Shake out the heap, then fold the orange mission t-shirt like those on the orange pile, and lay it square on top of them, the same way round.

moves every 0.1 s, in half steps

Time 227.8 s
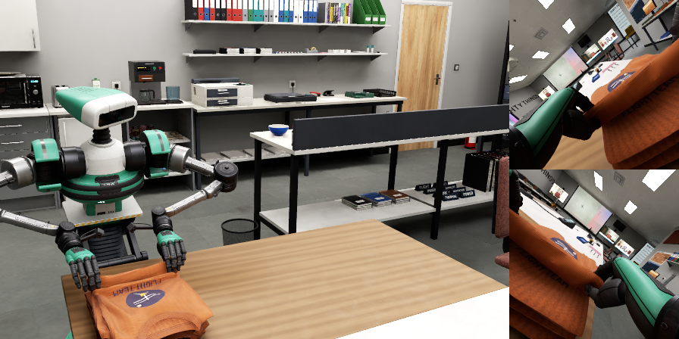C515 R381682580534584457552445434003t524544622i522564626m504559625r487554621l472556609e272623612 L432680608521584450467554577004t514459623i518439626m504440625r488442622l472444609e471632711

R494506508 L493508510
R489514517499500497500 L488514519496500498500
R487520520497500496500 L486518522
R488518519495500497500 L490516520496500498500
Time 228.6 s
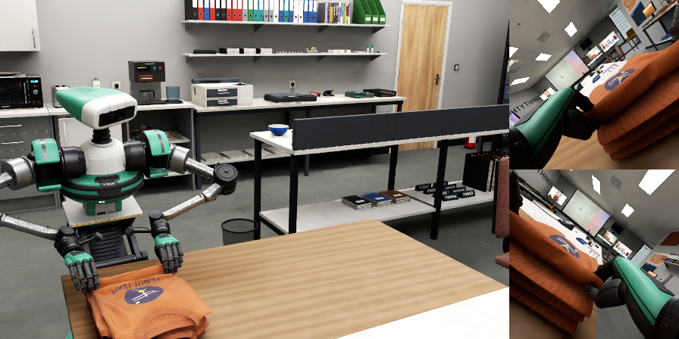C515 R378686585535582454551442436003t524544622i522564626m504559625r487554621l472556609e270626614 L429684612523582448468557576005t514459623i518439626m504439625r488442622l472444609e471636713

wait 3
L501500503
Le501496498
hold
hold
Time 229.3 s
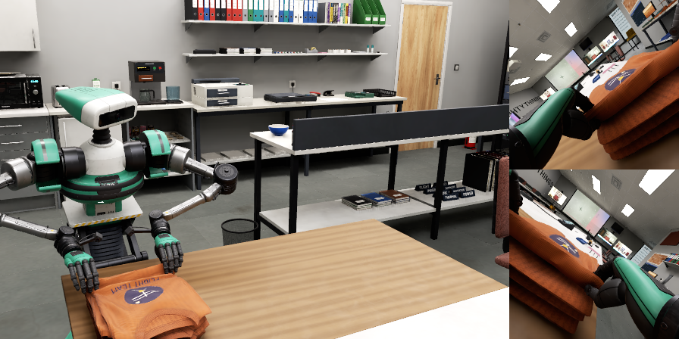C515 R378686585535582455551443436003t524544622i522564626m504559625r487554621l472556609e270626614 L429684613523582448468557576005t514459623i518439626m504439625r488442622l472444609e471635713

R500498500
Rt496523488i498478492m500491496 L500500500500500500500t505473487i502519493m500509497l500499500
R500496500t494509496i499486495m500496498r500503500l500503500 L500498500t503488495i502511496m500505498r500500499l500497501
Rt492491502i500497499m500504500r500509500l500507500 Lt501506500i501500499m500498500r500494499l500492501
R500496500t492490502m501502500r500507500 L499496502t500508501m500499500r500496500l501494500
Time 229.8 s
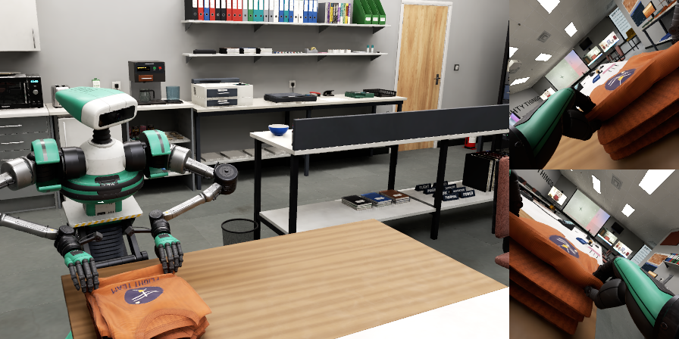C515 R378686585535582455551443436007t522540623i521563626m504560625r487558621l472559609e270626614 L429684613523582448468557576008t515462623i521439625m504439625r488441622l472440610e471635713

R500494500t492485502i500503499m501507500r500509500l500508500 L500494500t499513501i500494500m500494500r500492500l501493500
Rt495492501i500500499m500502500r500503500l500504500 L500492500t499508501i500496500m500496500r500497500l500496500
R500494500t496489500i499506499m500506500r500506500l500507500 Lt500511500i500492500m500492500r500493500l500492500
Rt498495500i500502500m500502500r500502500l500503500 L500496500t500504500i500497500m500497500r500497500l500496500
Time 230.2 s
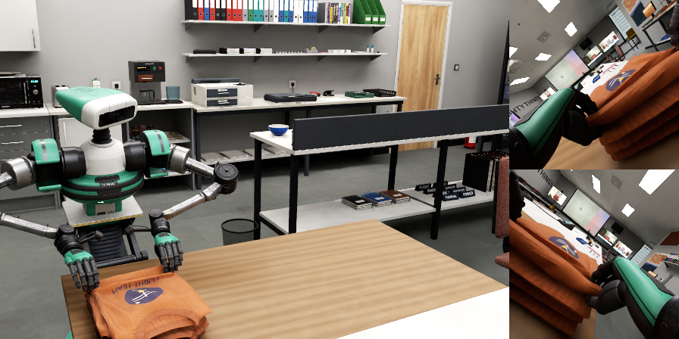C515 R378685585535582455551443436024t513527625i521565625m504566625r487565621l472567609e270626614 L429683613523582448468557576026t515474624i521433625m504433625r488434622l472432610e471635713

R498496499t500490499i500507500m500506500r500507500l500508500 L500494500t500507500i500494500m500494500r500493500l500493500
R498496499t501494500i500502501m500502500r500503500l500503500 Li500497500m500497500r500496500l500496500
R499496502t501489499i500507500m500507500r500508500l500507500 L500494500t500506500i500494500m500494500r500493500l500493500
R499496502t501493500i500503500m500504500r500504500l500503500 Lt500502500i500497500m500497500r500497500l500497500
